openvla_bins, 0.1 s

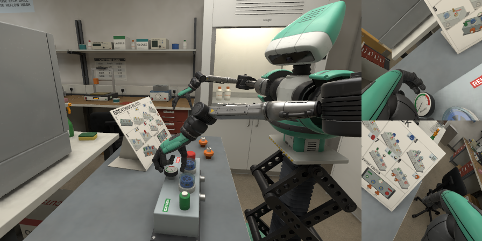R 14 -82 1164, -1 96 28, -99 -4 10, 96, tips 15 -12 123, 21 106 124, 4 106 125, -13 107 122, -28 104 102. L -31 161 616, 0 97 26, 100 2 -7, 55, tips 15 -12 125, 24 -81 125, 6 -82 125, -10 -40 66, -21 -39 59. Base. Camera 438, 1 -96 -28

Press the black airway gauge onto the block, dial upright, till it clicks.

128 128 128 128 128 128 255 128 128 128 128 128 128 128 128 128 128 128 128 128 128 128 128 128 128 128 128 128 119 128 126 128 128 130 128 128 130 128 128 128 128 128 128 128 128 128 128
